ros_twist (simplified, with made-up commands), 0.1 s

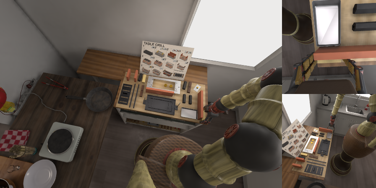R 457 -161 34, 0 1 -100, 99 17 0, 95. Base. Camera 35 210 1047, 38 15 -91, 36 -93 0

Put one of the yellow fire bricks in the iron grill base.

twist: {linear: {x: 0.000, y: 0.000, z: 0.000}, angular: {x: 0.00, y: 0.00, z: 0.00}}
gripper: {position: 0.055}
cmd_vel: {linear: {x: 0.000, y: 0.000}, angular: {z: 0.00}}
